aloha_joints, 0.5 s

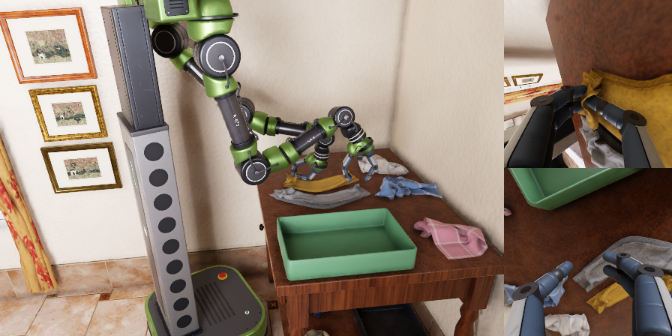R joints 10 7 110 -18 -81 -155, 539 -339 902, 0 0 -100, -78 62 0, 43, tips 0 -31 145, 12 30 147, -12 30 146. L joints -38 36 45 -3 -90 162, 474 -38 801, -42 63 -65, 36 -54 -76, 0, tips 0 4 140, 12 -9 145, -12 -8 144. Torso joints 629. Base. Camera -327 -1252 1542, 39 81 -43, 89 -46 -5
[-0.665, 0.629, 0.790, -0.051, -1.572, 2.824, 0.00, 0.000, 0.004, 0.140, 0.012, -0.009, 0.145, -0.012, -0.008, 0.144, 0.181, 0.129, 1.917, -0.313, -1.415, -2.701, 0.34, 0.000, -0.031, 0.145, 0.012, 0.030, 0.147, -0.012, 0.030, 0.146, 0.629, 0.000, 0.000, 0.000]

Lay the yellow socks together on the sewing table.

[-0.668, 0.671, 0.698, -0.050, -1.532, 2.830, 0.00, 0.000, -0.010, 0.132, 0.012, 0.007, 0.137, -0.012, 0.007, 0.137, 0.181, 0.128, 1.918, -0.312, -1.415, -2.701, 0.34, 0.000, -0.030, 0.145, 0.012, 0.030, 0.147, -0.012, 0.030, 0.146, 0.629, 0.000, 0.000, 0.000]
